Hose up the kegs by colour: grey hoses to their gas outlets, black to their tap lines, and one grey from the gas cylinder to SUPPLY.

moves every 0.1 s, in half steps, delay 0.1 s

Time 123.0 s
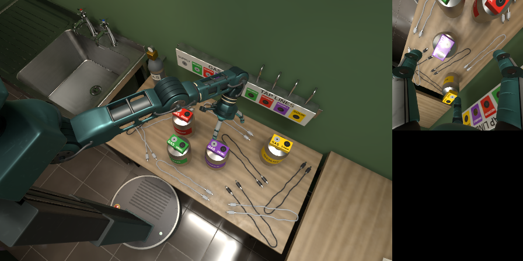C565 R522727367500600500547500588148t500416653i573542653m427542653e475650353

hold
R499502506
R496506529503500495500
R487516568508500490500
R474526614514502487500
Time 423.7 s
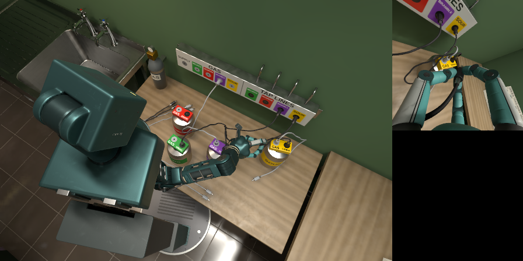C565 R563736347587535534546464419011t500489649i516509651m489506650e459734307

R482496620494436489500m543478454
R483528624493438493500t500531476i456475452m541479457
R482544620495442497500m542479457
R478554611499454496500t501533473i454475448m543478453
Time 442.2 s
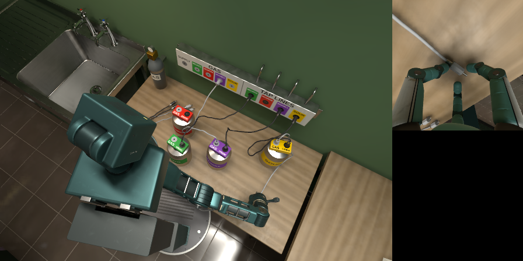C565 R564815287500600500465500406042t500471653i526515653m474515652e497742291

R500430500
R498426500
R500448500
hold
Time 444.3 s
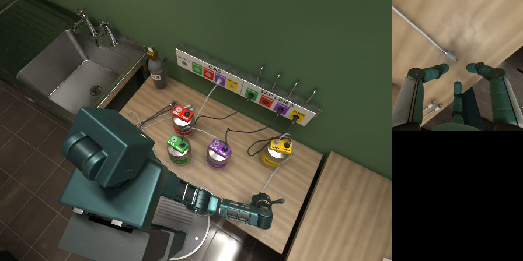C565 R564800284500600499462499407042t500471653i526515653m474515652e494744285

R506498558502492500500 B486500479
R506500560500492500500 B485500478
R509500563500492500500 B485500477
R507500566500492500500 B485500476
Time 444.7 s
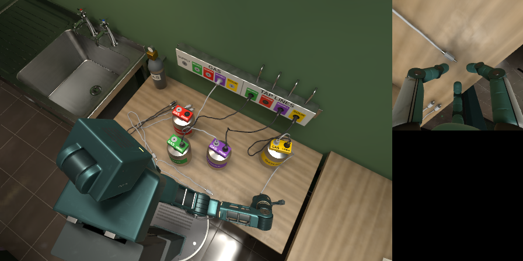C565 R565800283500600500462500408042t500471653i526515653m474515652e494745282

R508500568500492500500 B484500475
R508500568500490500500 B483500475
R508500570502490500500 B483500475
R509500572502490500500 B484500475
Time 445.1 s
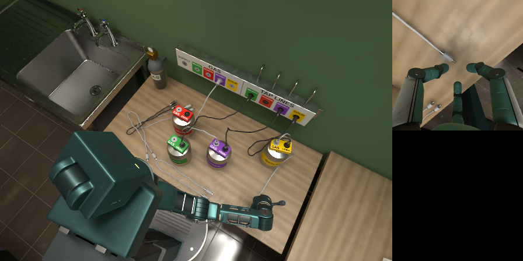C565 R565800282500600499461499408042t500471653i526515653m474515652e493745277

R509500574500490500500 B484500474
R509498574500490500500 B484500473
R509500572500490500500 B483500473
R507500572502490500500 B484500474
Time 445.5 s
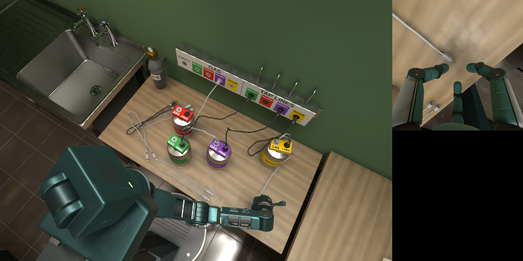C565 R566800282500600499461499408042t500471653i526515653m474515652e493743272

R507498572502490500500 B484500475
R507498572502490500500 B485500476
R506500570500490500500 B485500476
R506500568500492500500 B485500477
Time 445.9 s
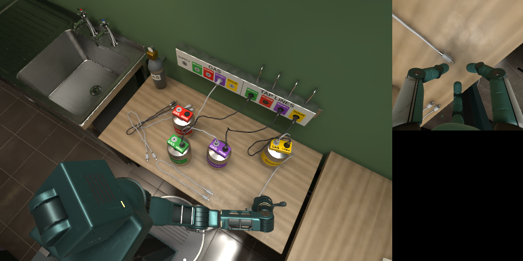C565 R566800282500600500461500408042t500471653i526515653m474515652e493743269

R507500566500492498500 B485500477
R507500562500492498500 B486500479
R504500558500492500500 B488500480
R504500558502492500500 B489500481
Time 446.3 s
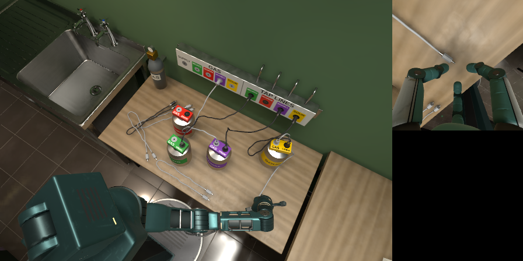C565 R566800282500600499461500408042t500471653i526515653m474515652e493741266

R505500556502492500500 B489500482
R505500552500492500500 B489500483
R501498547500492500500 B490500485
R500500541500494500500 B492500487
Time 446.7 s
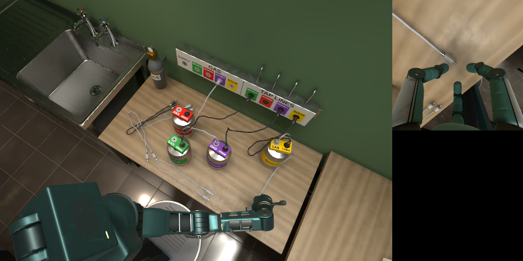C565 R566800283500600500461500408042t500471653i526515653m474515652e493740264

R502500538500494500500 B493500489
R501500536500494500500 B494500490
R500500531 B495500491
R499500525500496500500 B496500493
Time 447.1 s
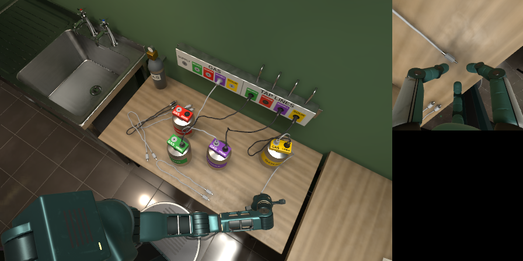C565 R566800284500600500463500407042t500471653i526515653m474515652e493738263

R498500519 B497500495
R497500517502496500500
R495500515
R495500513500496500500 B501500499
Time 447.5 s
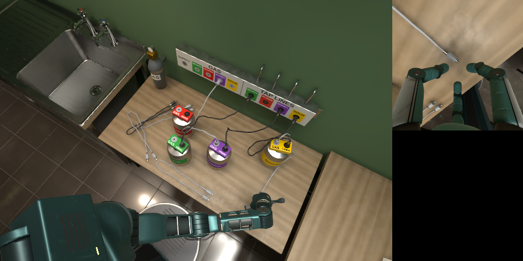C565 R565800285500600500464500407042t500471653i526515653m474515652e493738263

R494500509 B501500498
R495500503 B501500496
R494500501500498500500 B502500495
R494500501 B503500494
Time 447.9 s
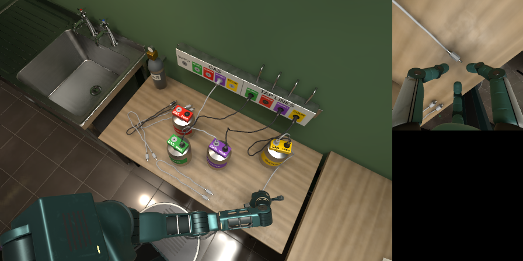C565 R564800287500600500465500406042t500471653i526515653m474515652e492739263

R493500504 B503500493
R493500506500498500500 B503500491
R491500506 B504500490
R489500508500496500500 B505500489
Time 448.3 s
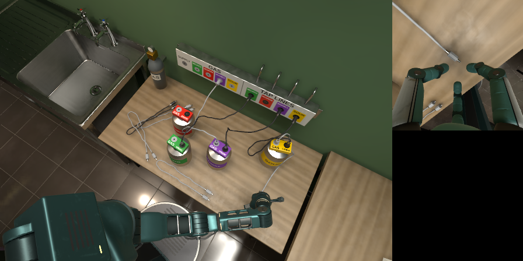C565 R564800286500600500464500407042t500471653i526515653m474515652e492740263

R486500511 B505500488
R486500513500496500500 B506500486
R484500513500496500500 B506500485
R483500516500494500500 B507500484
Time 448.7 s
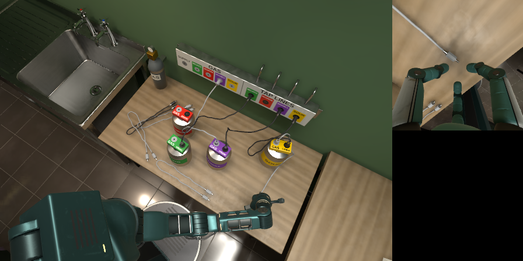C565 R565800284500600500463500407042t500471653i526515653m474515652e492741263

R481500516500494502500 B507500484
R481500518500494500500 B508500483
R480500521500494500500 B508500482
R478502521500492500500 B508500480
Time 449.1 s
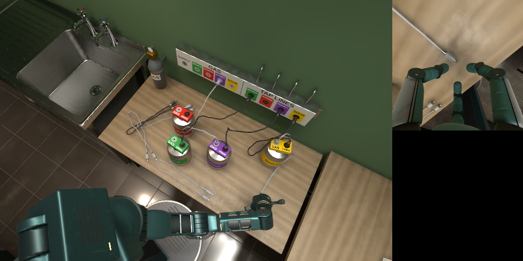C565 R565800284500600500463500407042t500471653i526515653m474515652e492743263

R478500521500492500500 B508500479
R478500523500492500500 B509500479
R477500525500492502500 B509500479
R475500526500492502500 B510500478
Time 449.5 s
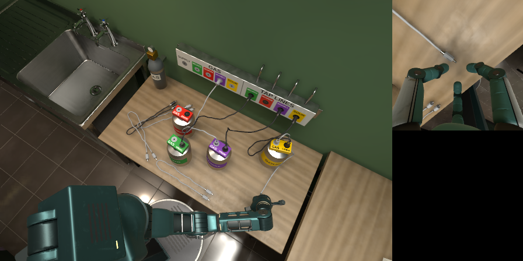C565 R565800283500600500462500407042t500471653i526515653m474515652e492745264

R473500528500492500500 B510500476
R473500528500492500500 B510500476
R473500528500492500500 B510500475
R471500528500490500500 B511500475
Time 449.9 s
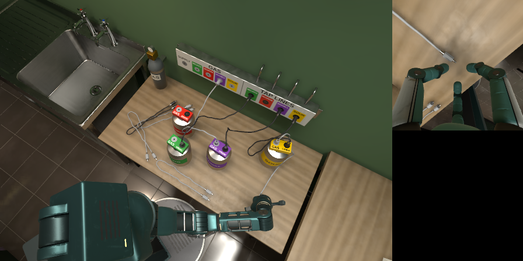C565 R565800282500600500462500408042t500471653i526515653m474515652e492747264

R472500530500490500500 B511500475
R472500532500490500500 B511500475
R470500533500490500500 B511500474
R470500531502490502500 B511500473
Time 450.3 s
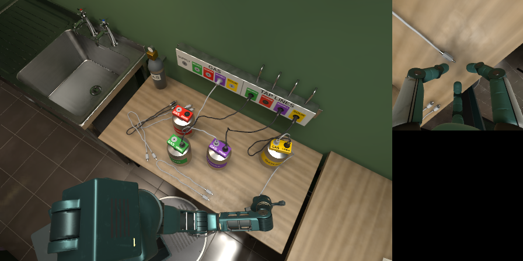C565 R565800282500600499462500408042t500471653i526515653m474515652e492749265

R470500531502490502500 B511500473
R470500533500490500500 B511500473
R468500535500490500500 B512500473
R470500535500490500500 B512500473
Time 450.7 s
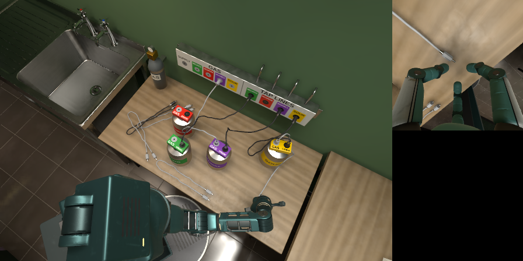C565 R565800282500600500461500408042t500471653i526515653m474515652e492751266

R470500535500490500500 B511500474
R470500535500488500500 B511500474
R468500533500488500500 B511500474
R470500533500490500500 B511500474
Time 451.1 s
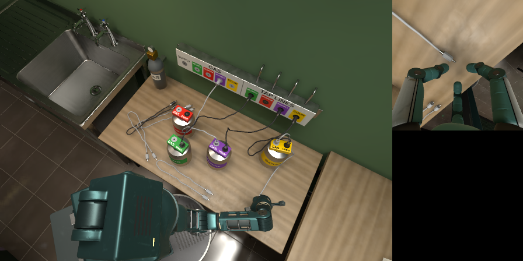C565 R565800282500600500461500408042t500471653i526515653m474515652e492753266

R470502533500490502500 B511500474
R472500534500490502500 B511500474
R470500535500490500500 B511500475
R472500532502490500500 B510500476
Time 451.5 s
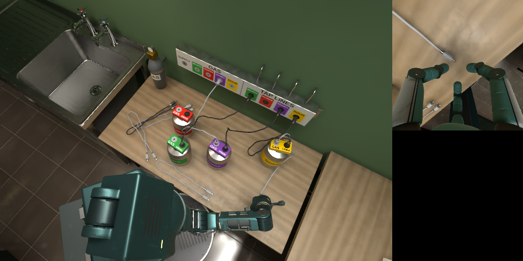C565 R565800282500600500461500408042t500471653i526515653m474515652e493754266

R472500532502490500500 B510500476
R474500532500490500500 B510500477
R474500532500490500500 B510500477
R473500530500490502500 B510500478
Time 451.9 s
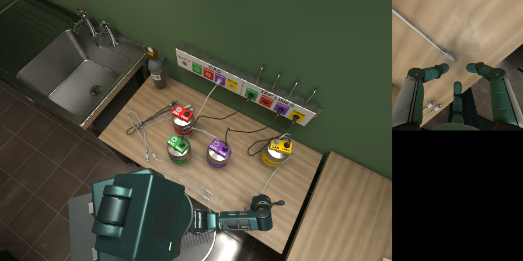C565 R564800283501600500462500408042t500471653i526515653m474515652e493755266

R475500530500492500500 B509500479
R477500529500492500500 B509500480
R477500527500492500500 B508500481
R477498527500492500500 B508500481
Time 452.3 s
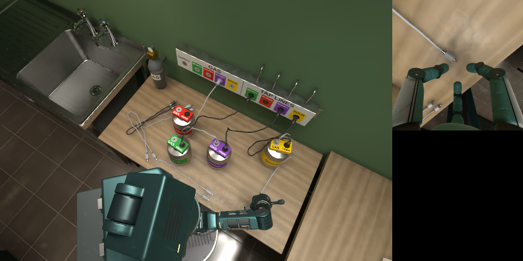C565 R564800284500600500462500408042t500471653i526515653m474515652e493756266

R479500525500492500500 B507500483
R481500524502492500500 B507500484
R482500522502492502500 B507500485
R482500522500494502500 B507500485
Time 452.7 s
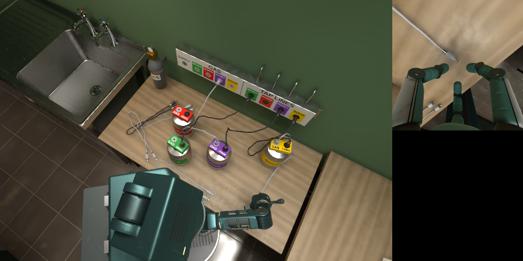C565 R564800284501600500463500407042t500471653i526515653m474515652e493756266

R484500520500494500500 B506500486
R486500519500494500500 B505500488
R485500517500494500500 B504500490
R487500517500494500500 B504500491
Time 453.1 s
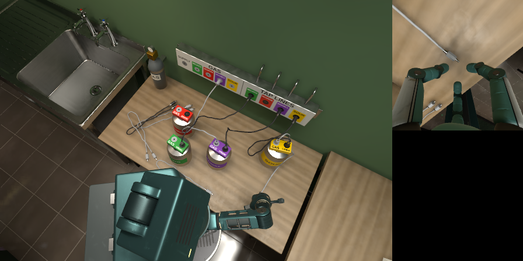C565 R564800285500600500463500407042t500471653i526515653m474515652e493756265

R489500515 B504500491
R491500514500496500500 B504500492
R492500512 B503500494
R494500509500496500500 B502500496
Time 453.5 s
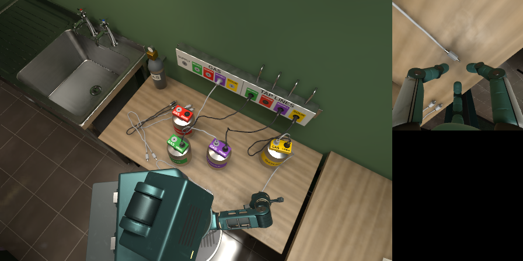C565 R564800286500600500464500407042t500471653i526515653m474515652e493756265

R495500507 B501500497
R495500507
R497500507
R499500504500498500500
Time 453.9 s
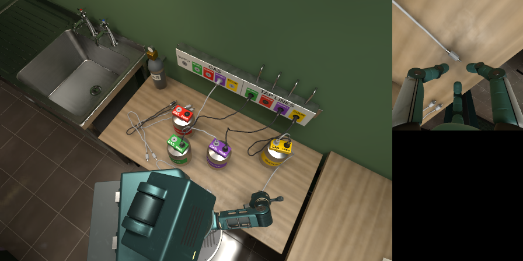C565 R564800286500600500465500406042t500471653i526515653m474515652e493757265

R500500502
R500500502
hold
hold
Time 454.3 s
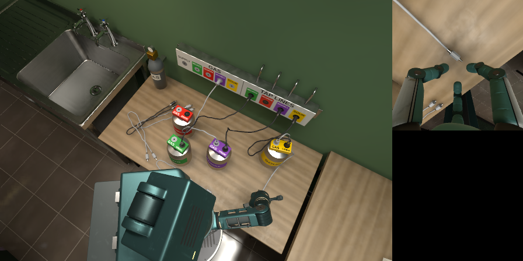C565 R564800287500600500465500406042t500471653i526515653m474515652e493757265

hold
R500502502497486496500t500505500i496497500m504498500
R501504504494472491500
R501506504490454484500t500505500i496497500m504498500
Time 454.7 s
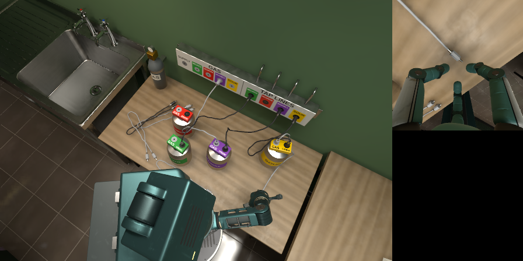C565 R564800287502600498471499404038t500474653i524514653m476514652e493756265

R499508504488442480500t500504500i496497500m504498500
R499508506485432479500t500501500i499499500m501500500
R501510506483428479500t500505498i494497498m505497498
R501510506485426477500t500501500i499499500m501499500
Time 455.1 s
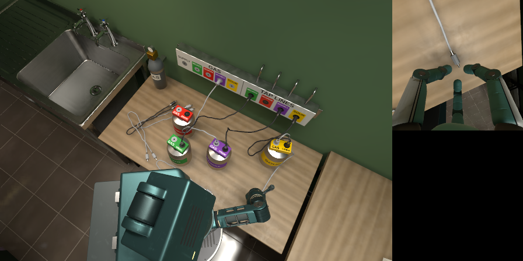C565 R564802289520598493519489402028t500478652i519511652m480511652e492757265

R501510506485426477500t500503499i496498499m503498499
R501510506485426479500t500507498i491495496m508495497
R503510505485428479500t500499501i501501501m500500501
R503510504487428478500
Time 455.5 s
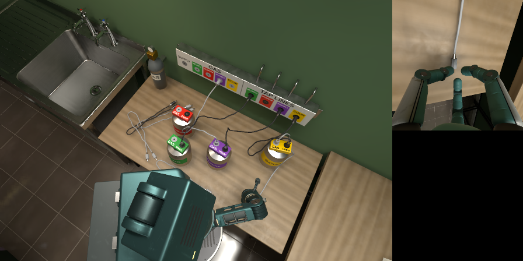C565 R565804290538592499562474426016t500483651i513508650m486508650e490757265

R503510504487426476500
R503510504485426477500t500498500
R503508505485426479500
R503508505486426480500
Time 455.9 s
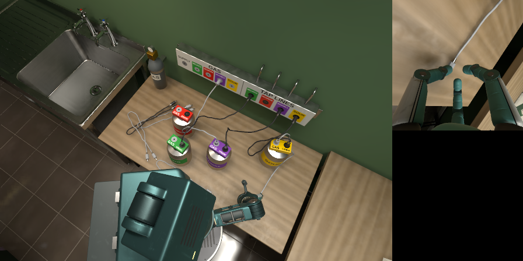C565 R566806291549586511583458463025t500479653i518511653m482510652e488757264

R503508505484426483500
R503506505485424485500
R506504507485424485500
R505504505483424489500
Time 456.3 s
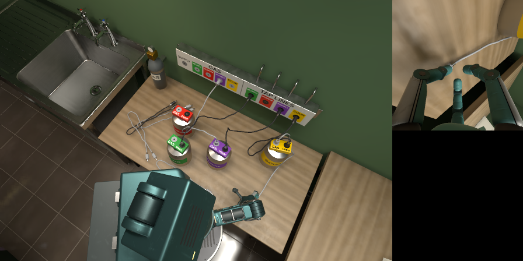C565 R566807292548582529583446513026t500479652i518511653m482510652e488757265

R505502505484424491500
R507500505482424493500
R505502503483424495500
R505502505483424497500
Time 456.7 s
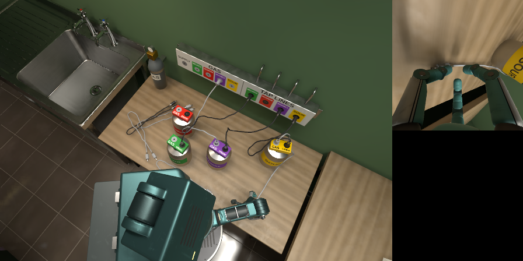C565 R567808293534584542560446559026t500478652i518511653m482510652e493756266

R505500505483424497500
R505498505482422500500
R505498505482424500500
R506498507480424502500
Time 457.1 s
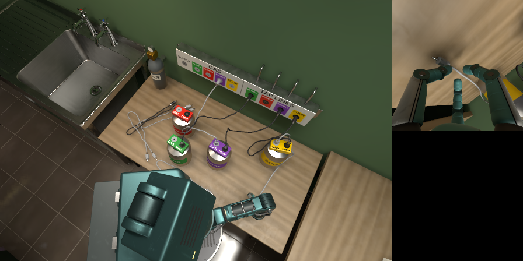C565 R568808294510589544518455588026t500478652i518511653m482510652e500756268

R506498507480424504500
R506496507480424504500
R504496507480424504500
R504496507480424504500
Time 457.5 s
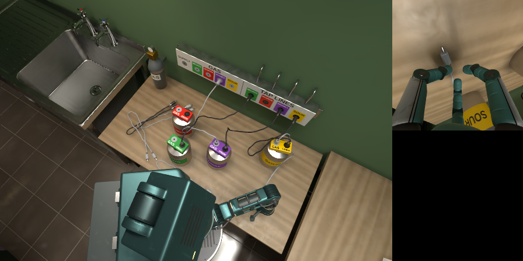C565 R568808295488594530470467590026t500478652i518511653m482510652e507754271

R504496507478426504500
R503496505479426506500
R504498507479426506500
R504498507479426506500
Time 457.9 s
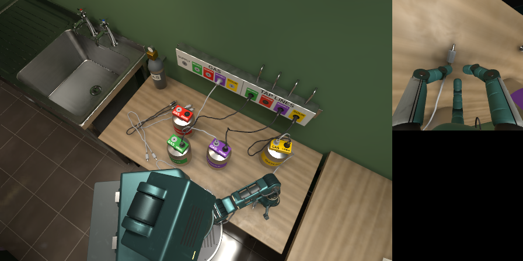C565 R568807296474596505428477566026t500478652i518511653m482510652e511753275

R502498508478428504500
R499498506481434506500
R501498506483442506500
R501498504487452505500
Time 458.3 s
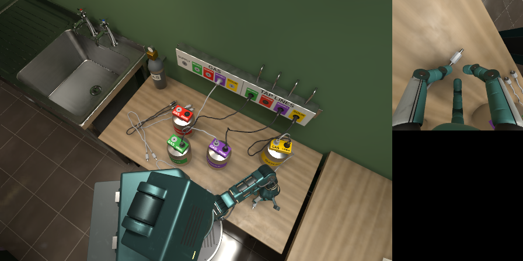C565 R569806297474594478406480527026t500478652i518511653m482510652e512752279

R500500502488464502500
R500500500492478502500
R500500502496490501500
R500500500500496500500
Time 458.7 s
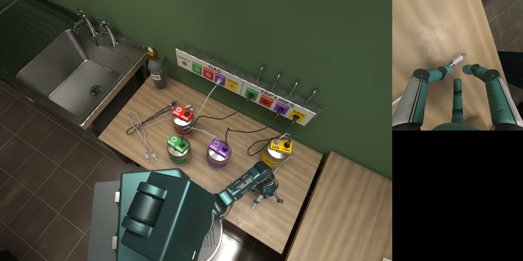C565 R569806297479591465402480506026t500478652i518511653m482510652e510752280

R500500500
hold
hold
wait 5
R500512490
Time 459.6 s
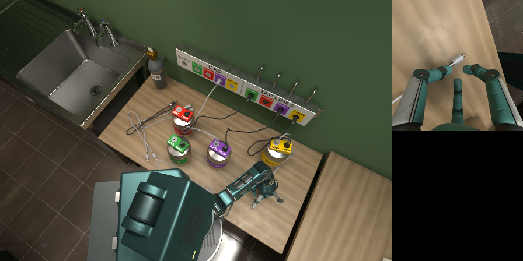C565 R569806297479591465402480505026t500478652i518511653m482510652e510752280

R498526482
R497532476500498500500
R500528482
R500528488
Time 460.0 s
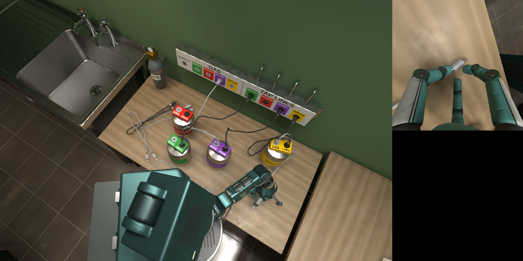C565 R569811294480591465402480505026t500478652i518511653m482510652e509753278

R499530496
R500528500
R500524500500500500500
R495520495
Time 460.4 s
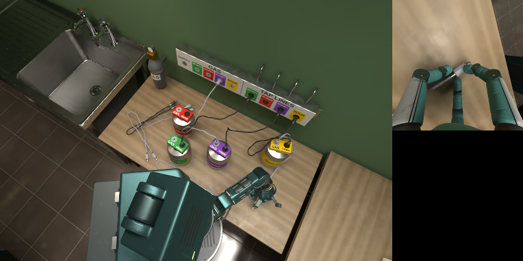C565 R569816293480591465402480505027t500478652i520512653m482510652e509753278

R494518489i497498500
R491516486
R491514486
R494510493500500500500i494496499
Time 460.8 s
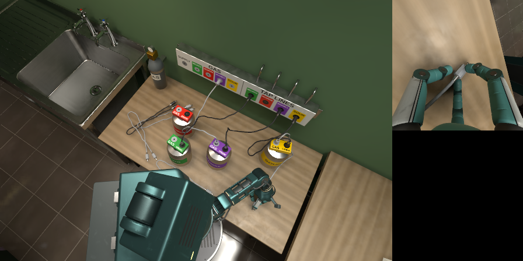C565 R568817291479591464402480505028t500479652i522513653m482510652e508753277

R495510495496500503500t500502499i494497498m504498498
R495510497491500508500t500504499i492496497m507496497
R497510496484500511500
R500508500479500515500
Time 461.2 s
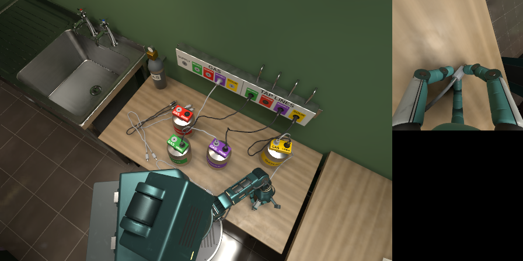C565 R568817290477589460403477506020t500483651i519511651m486508651e509753278

R500508502473500516500
R500508502471500518500t500501500i494496498m504497498
R498508502473500518500t500501500i493496497m506497498
R496506501482500512500t500503499i491495496m508496496
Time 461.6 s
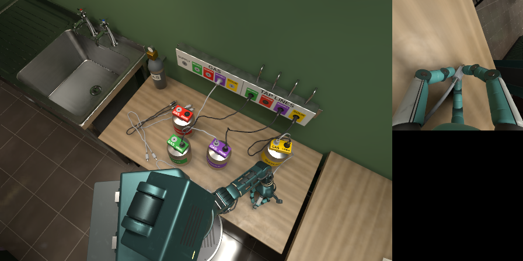C565 R568817290468576444406468511018t500485650i517510651m486508650e518748286

Ri491495496m509495496
R495504497t500504499i490495496m510494495
Rt500505499i490495495m511494495
R495502497500502502500t500506498i489494494m512493494
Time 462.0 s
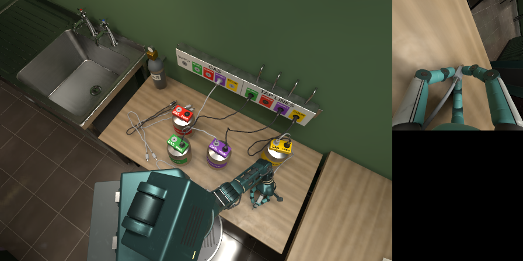C565 R568817290466572440407466512016t500485650i516509651m487508650e523745290

R498498498t500506497i487493493m513493493
R498492498t500507497i487493493m513492492
R500482500t500508496i486493492m514492491
R500474500t500509496i485492492m515491491
